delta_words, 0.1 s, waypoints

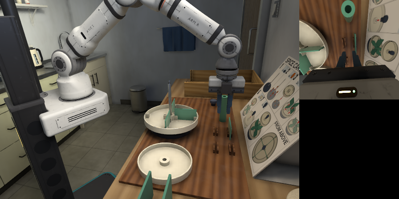R 244 312 616, -1 100 -1, 96 0 -29, 20. Base. Camera 428, -3 38 93, 100 8 0

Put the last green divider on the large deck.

R right 18 down 6 away 3 tipnear 3 tipleft 1 B501500500
